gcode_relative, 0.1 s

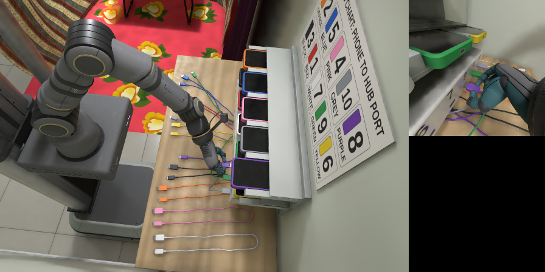R 527 -28 70, 59 0 -81, 0 -100 0, 6, tips 15 25 91, 15 49 91, 5 37 53. Base. Camera 459 -325 832, -1 46 -89, 99 10 4

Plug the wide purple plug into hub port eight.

G91 G1 X1.8 Y0.9 Z0.1 A0.0 B0.0 C0.0 S0.0
M100 (thumb) 0.9 1.0 0.0
